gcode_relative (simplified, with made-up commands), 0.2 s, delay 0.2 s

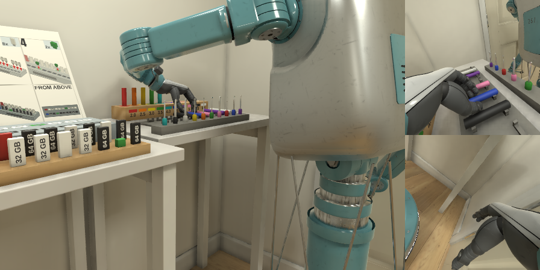R 151 -290 422, 1 0 -100, 100 1 1, 96, tips 15 -12 123, 21 106 124, 4 106 125. L 483 180 829, -46 -25 -85, -22 96 -17, 20, tips 15 -29 124, 24 -64 125, 6 -65 126. Base. Camera -417 802 962, 78 -59 -19, -60 -80 2

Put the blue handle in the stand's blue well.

T2 G91 G1 X0.1 Y0.0 Z-2.0 A0.0 B0.0 C0.0 S10.3
T2 M100 (thumb) -0.1 -4.6 -0.1
T2 M100 (index) 0.0 4.1 0.0
T2 M100 (middle) 0.0 5.5 -1.0
